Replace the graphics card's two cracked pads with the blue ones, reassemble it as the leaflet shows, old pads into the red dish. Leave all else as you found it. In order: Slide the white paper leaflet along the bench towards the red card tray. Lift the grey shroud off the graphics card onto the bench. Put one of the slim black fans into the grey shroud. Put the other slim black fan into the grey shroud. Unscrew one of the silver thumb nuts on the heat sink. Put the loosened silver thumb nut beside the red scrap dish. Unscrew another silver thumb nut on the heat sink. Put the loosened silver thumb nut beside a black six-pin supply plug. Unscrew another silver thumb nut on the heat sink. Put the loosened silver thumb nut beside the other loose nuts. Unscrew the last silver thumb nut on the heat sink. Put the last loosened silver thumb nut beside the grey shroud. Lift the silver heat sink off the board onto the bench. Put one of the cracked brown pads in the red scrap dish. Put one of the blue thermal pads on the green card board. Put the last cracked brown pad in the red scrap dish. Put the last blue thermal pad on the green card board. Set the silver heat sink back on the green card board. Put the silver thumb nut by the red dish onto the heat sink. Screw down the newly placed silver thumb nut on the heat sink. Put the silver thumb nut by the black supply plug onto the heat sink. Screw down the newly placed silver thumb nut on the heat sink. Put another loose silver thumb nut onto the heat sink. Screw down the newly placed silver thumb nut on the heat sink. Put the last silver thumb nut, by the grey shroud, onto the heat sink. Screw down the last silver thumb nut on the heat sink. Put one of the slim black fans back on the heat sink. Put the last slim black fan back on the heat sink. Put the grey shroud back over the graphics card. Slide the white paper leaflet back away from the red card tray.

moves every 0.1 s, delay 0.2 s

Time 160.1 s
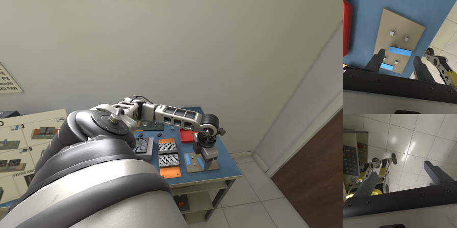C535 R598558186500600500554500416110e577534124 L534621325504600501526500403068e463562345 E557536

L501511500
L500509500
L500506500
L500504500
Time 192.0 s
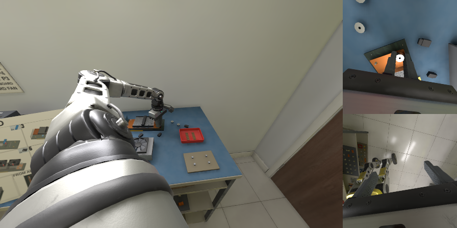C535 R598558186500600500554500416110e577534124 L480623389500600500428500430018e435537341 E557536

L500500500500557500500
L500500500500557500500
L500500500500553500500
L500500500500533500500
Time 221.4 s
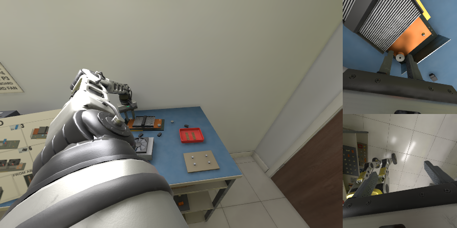C535 R598558186500600500554500416110e577534124 L430623405500600500429500430027e433536340 E557536

L500499500500443500500
L500500500500442500500
L500500500500442500500
L500500500500443500500
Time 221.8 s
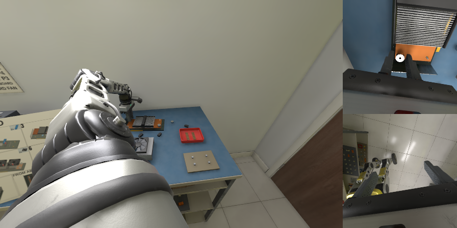C535 R598558186500600500554500416110e577534124 L430623405500600500498500400027e433536340 E557536

L500500500500443500500
L500500500500443500500
L500500500500443500500
L500500500500443500500
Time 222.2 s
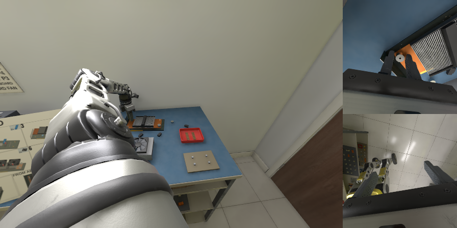C535 R598558186500600500554500416110e577534124 L430623405500600500583500444027e433536340 E557536

L500500500500443500500
L500500500500442500500
L500500500500442500500
L500500500500443500500
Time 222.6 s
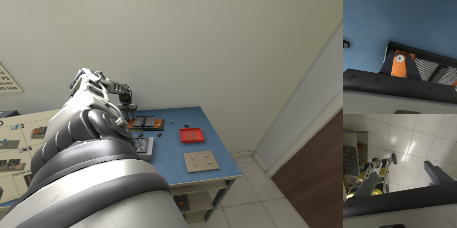C535 R598558186500600500554500416110e577534124 L430623405500600500599500517027e433536340 E557536

L500500500499443500500
L500500500499443500500
L500500500500443500500
L500500500500443500500
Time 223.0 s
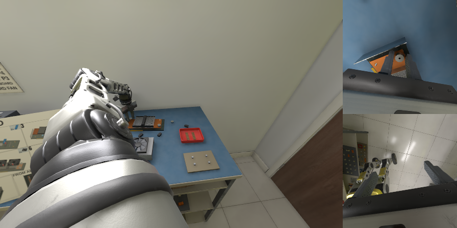C535 R598558186500600500554500416110e577534124 L430623405500600500550500587027e433536340 E557536

L500500500500446500472
L500500500500467500500
L500500500500489500500
hold
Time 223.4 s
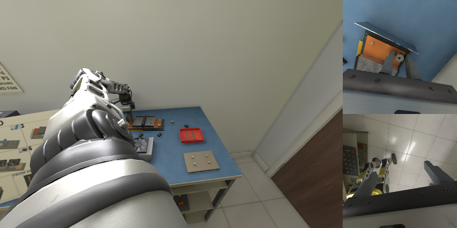C535 R598558186500600500554500416110e577534124 L430623405500600500461500592018e433536340 E557536

L500500500500504500500
L500500500500525500500
L500500500500546500500
L500500500500555500500
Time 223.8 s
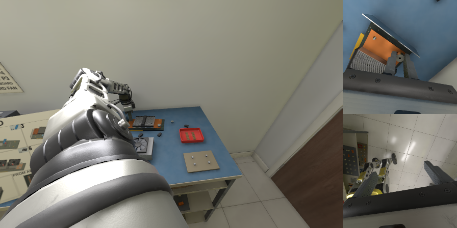C535 R598558186500600500554500416110e577534124 L430623405500600500460500592018e433536340 E557536

L500500500500557500500
L500500500500558500500
L500500500500558500500
L500500500500557500500
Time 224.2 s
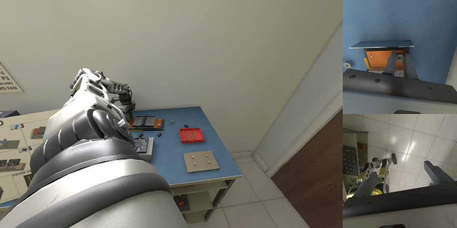C535 R598558186500600500554500416110e577534124 L430623405500600500536500593018e433536340 E557536

L500500500500557500500
L500500500500557500500
L500500500500557500500
L500500500500558500500
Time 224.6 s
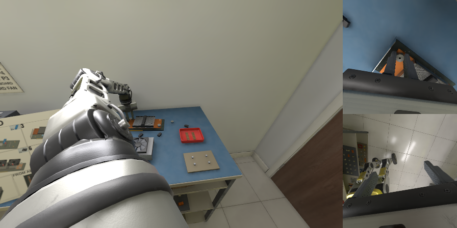C535 R598558186500600500554500416110e577534124 L430623405500600500598500521018e433536340 E557536

L500500500500558500500
L500500500500557500500
L500500500500557500500
L500500500500558500500
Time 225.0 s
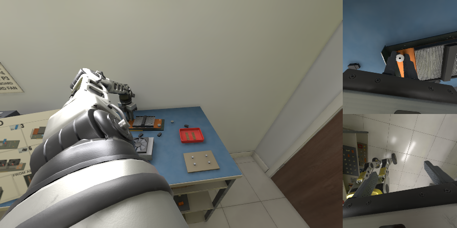C535 R598558186500600500554500416110e577534124 L430623405500600500578500438018e433536340 E557536

L500500500500558500500
L500500500500557500500
L500500500500557500500
L500500500500557500500
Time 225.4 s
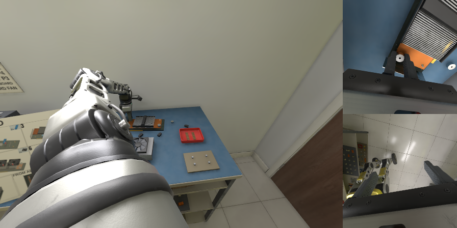C535 R598558186500600500554500416110e577534124 L430623405500600500502500400018e433536340 E557536

L500500500500557500500
L500500500500558500500
L500500500500554500500
L500500500500533500500
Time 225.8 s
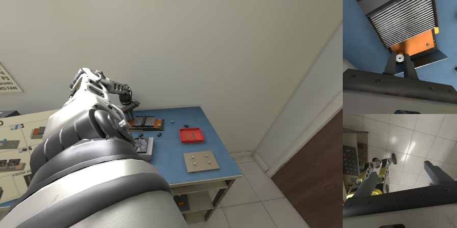C535 R598558186500600500554500416110e577534124 L430623405500600500432500426018e433535340 E557536

L500500500500511500500
hold
hold
L500500500500476500514
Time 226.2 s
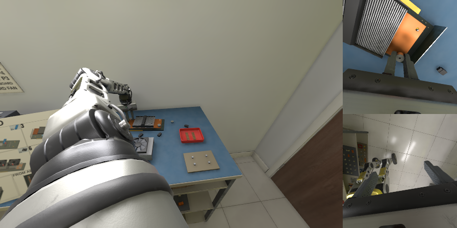C535 R598558186500600500554500416110e577534124 L430623405500600500405500470018e433535340 E557536

L500500500500451500510
L500500500500443500500
L500500500500443500500
L500500500500443500500
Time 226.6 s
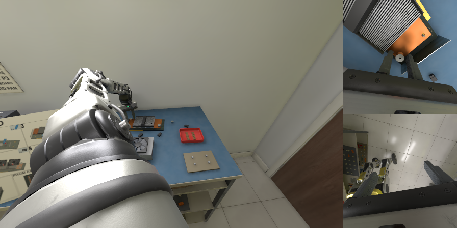C535 R598558186500600500554500416110e577534124 L430623405500600500422500438028e433535340 E557536

L500500500500442500500
L500500500500442500500
L500500500500443500500
L500500500500443500500
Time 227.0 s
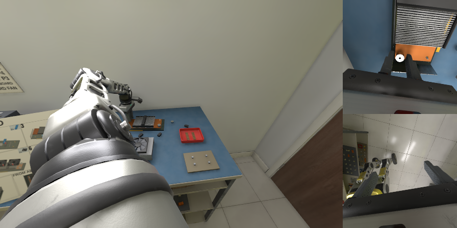C535 R598558186500600500554500416110e577534124 L430623405500600500498500400028e433536340 E557536

L500500500500443500500
L500500500500443500500
L500500500501443500500
L500500500501442500500
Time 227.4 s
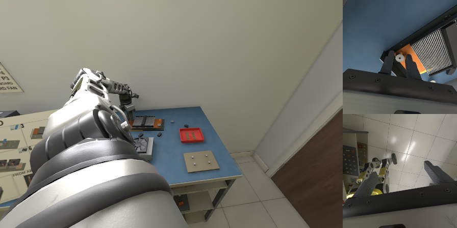C535 R598558186500600500554500416110e577534124 L430623405500600500582500443028e433536340 E557536

L500499500500442500500
L500500501500443500500
L500500500500443500500
L500500500500443500500
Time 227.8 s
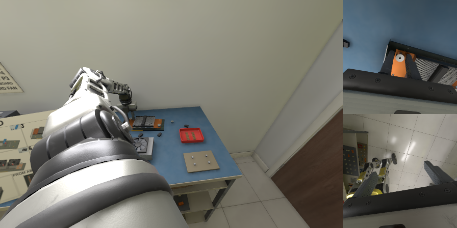C535 R598558186500600500554500416110e577534124 L430623405500600500598500517028e433535340 E557536

L500500500500443500500
L500500500500443500500
L500500500500442500500
L500500500500442500500
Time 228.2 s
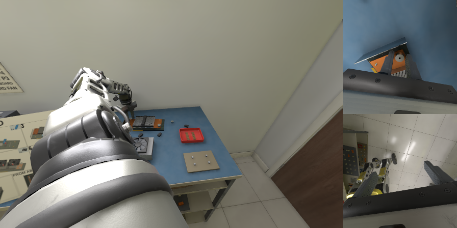C535 R598558186500600500554500416110e577534124 L430623405500600500550500587028e433535340 E557536

L500500500500447500472
L500500500500467500500
hold
hold
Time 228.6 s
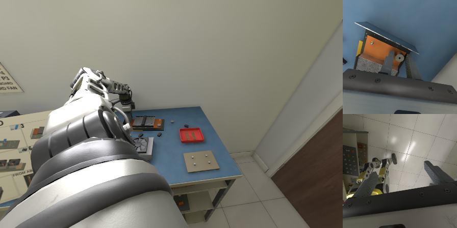C535 R598558186500600500554500416110e577534124 L430623405500600500467500594026e433535340 E557536

L500500500500504500500
L500500500500525500500
L500500500500546500500
L500500500500555500500
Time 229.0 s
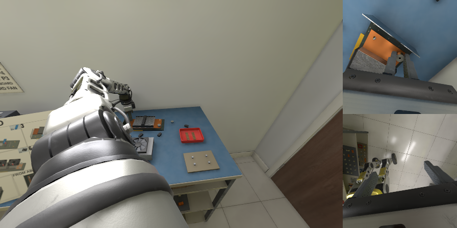C535 R598558186500600500554500416110e577534124 L430623405500600500465500594017e433535340 E557536

L500500500500557500500
L500500500500558500500
L500500500500558500500
L500500500500557500500
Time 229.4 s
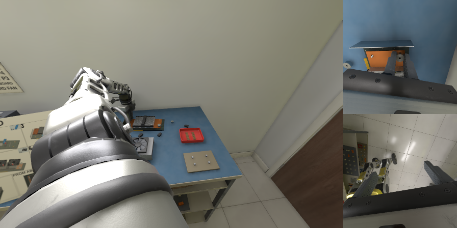C535 R598558186500600500554500416110e577534124 L430623405500600500546500589017e433535340 E557536

L500500500500557500500
L500500500500557500500
L500500500500557500500
L500500500500558500500
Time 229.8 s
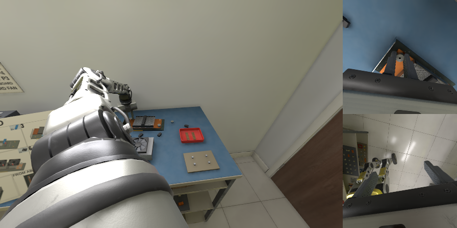C535 R598558186500600500554500416110e577534124 L430623405500600500598500521017e433535340 E557536

L500500500500558500500
L500500500500557500500
L500500500500557500500
L500500500500557500500
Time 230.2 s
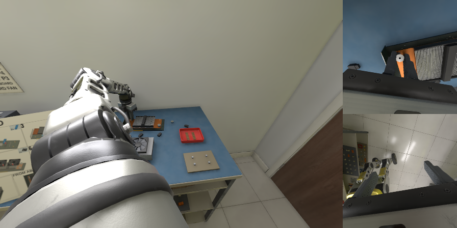C535 R598558186500600500554500416110e577534124 L430623405500600500578500438017e434535340 E557536

L500500500500558500500
L500500500500558500500
L500500500500557500500
L500500500500557500500
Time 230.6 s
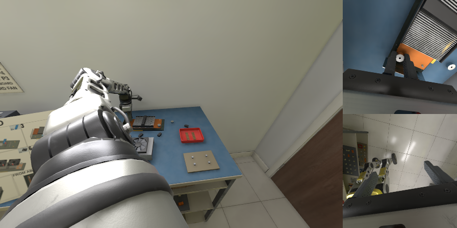C535 R598558186500600500554500416110e577534124 L430623405500600500513500401017e433535340 E557536

L500500500500557500500
L500500500500557500500
L500500500500554500500
L500500500500533500500
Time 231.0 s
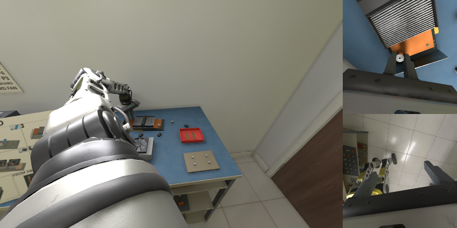C535 R598558186500600500554500416110e577534124 L430623405500600500432500426017e434536340 E557536

L500500500500511500500
hold
hold
L500500500500476500515
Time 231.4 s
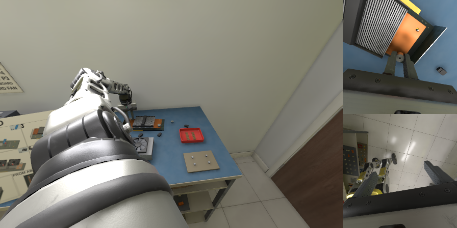C535 R598558186500600500554500416110e577534124 L430623405500600500405500470017e434536340 E557536

L500500500500451500510
L500500500500443500500
L500500500500443500500
L500500500500443500500
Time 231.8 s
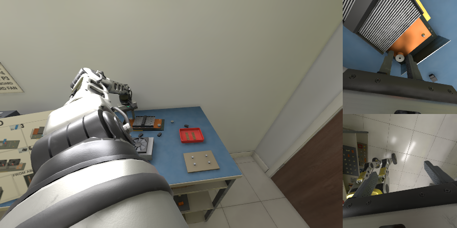C535 R598558186500600500554500416110e577534124 L430623405500600500422500438027e434536340 E557536

L500500500500442500500
L500499500500442500500
L500500500500443500500
L500500500500443500500
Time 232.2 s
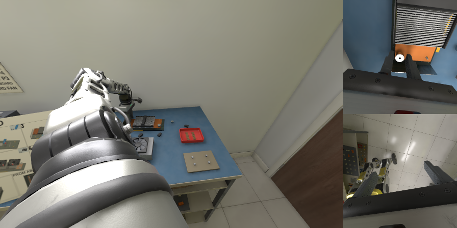C535 R598558186500600500554500416110e577534124 L430623405500600500510500400027e434535341 E557536

L500500500500443500500
L500500500500443500500
L500500500500443500500
L500500500500442500500
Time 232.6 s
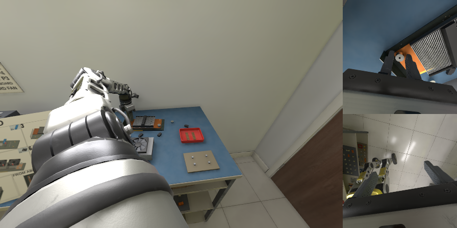C535 R598558186500600500554500416110e577534124 L430623405500600500583500444027e434535341 E557536

L500500500500442500500
L500500500500443500500
L500500500500443500500
L500500500500443500500
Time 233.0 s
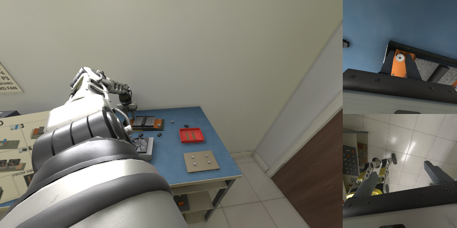C535 R598558186500600500554500416110e577534124 L430623405500600500596499528027e434535341 E557536

L500500501500443500500
L500500501500443500500
L500500500499442500500
L500500499499442500500
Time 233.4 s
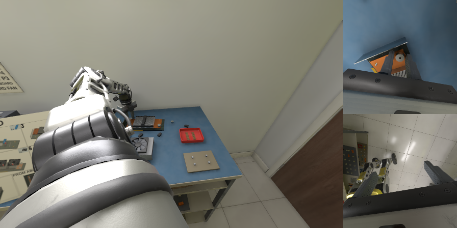C535 R598558186500600500554500416110e577534124 L430623405500600501550499587027e434535341 E557536

L500500499500447500472
L500500500500467500500
hold
hold
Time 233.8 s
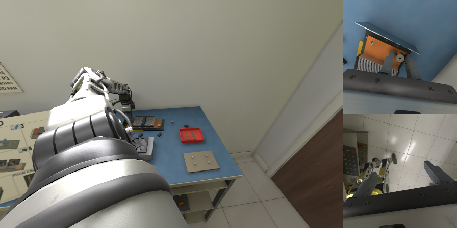C535 R598558186500600500554500416110e577534124 L430623405500600500467500594019e434535341 E557536

L500500500500504500500
L500500500500524500500
L500500500500546500500
L500500500500556500500
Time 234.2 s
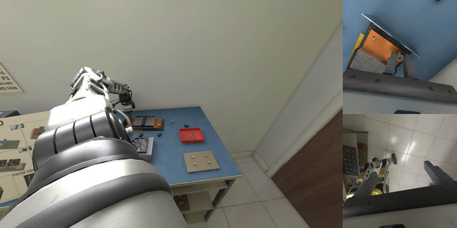C535 R598558186500600500554500416110e577534124 L430623405500600500460500592017e434535341 E557536

L500500500500557500500
L500500500500557500500
L500500500500558500500
L500500500500558500500
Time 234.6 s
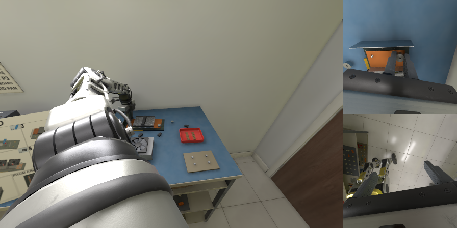C535 R598558186500600500554500416110e577534124 L430623405500600500536500593017e434535341 E557536

L500499500500557500500
L500499500500557500500
L500499500500557500500
L500499500500557500500
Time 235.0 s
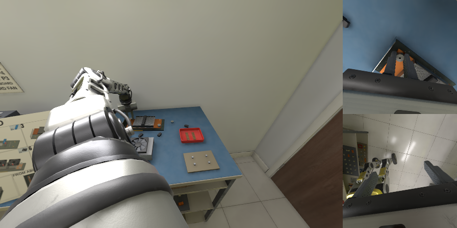C535 R598558186500600500554500416110e577534124 L430623405500600500595500532017e434535341 E557536

L500499500500558500500
L500499500500558500500
L500499500500557500500
L500499500500557500500
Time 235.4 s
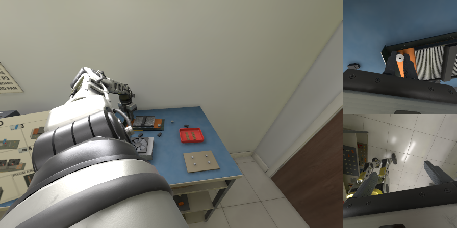C535 R598558186500600500554500416110e577534124 L430623405500600500585500447017e434535341 E557536

L500499500500557500500
L500499500500558500500
L500499500500558500500
L500499500500557500500
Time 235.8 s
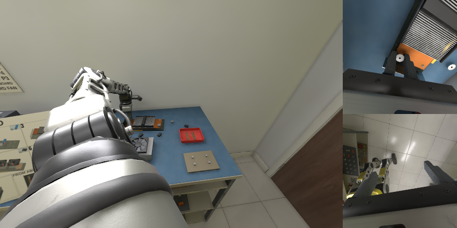C535 R598558186500600500554500416110e577534124 L430623405500600500514500401017e434535340 E557536

L500499500500557500500
L500499500500558500500
L500499500500554500500
L500499500500533500500
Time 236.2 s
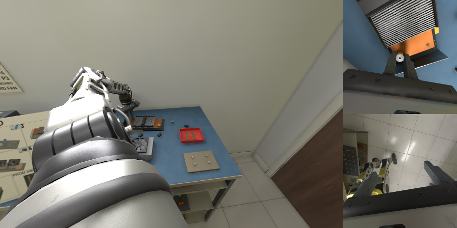C535 R598558186500600500554500416110e577534124 L430623405500600500425500434017e434535340 E557536

L500499500500512500500
hold
hold
hold
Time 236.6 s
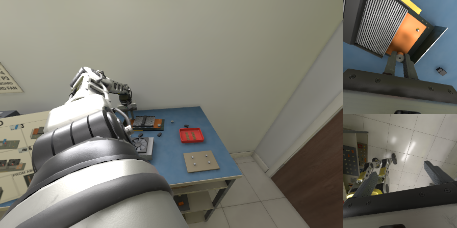C535 R598558186500600500554500416110e577534124 L430623405500600500405500469017e434535340 E557536

hold
hold
L500498500
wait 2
L500498500500500500515
L500498500500500500510
hold
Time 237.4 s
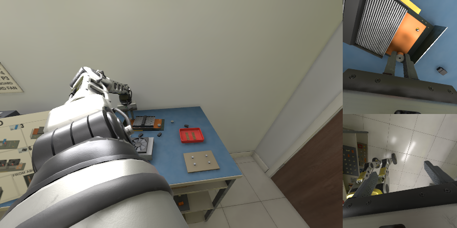C535 R598558186500600500554500416110e577534124 L430623405500600500405500469017e434535340 E557536

hold
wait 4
L500501500
hold
L500501500
